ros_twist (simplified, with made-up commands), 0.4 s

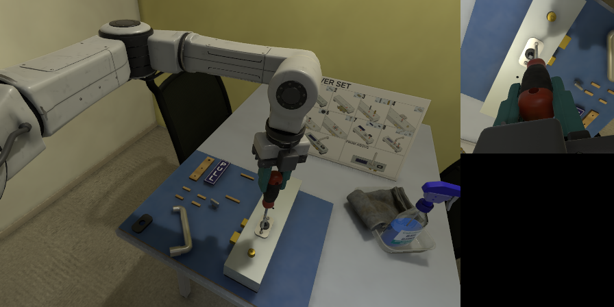R 532 -399 1018, 0 0 -100, -16 99 0, 32. Base. Camera 165 -265 1415, 76 -8 -65, -5 -100 6

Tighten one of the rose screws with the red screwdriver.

twist: {linear: {x: -0.006, y: 0.006, z: 0.000}, angular: {x: 0.00, y: 0.00, z: 2.26}}
gripper: {position: 0.022}
cmd_vel: {linear: {x: 0.000, y: 0.000}, angular: {z: 0.000}}
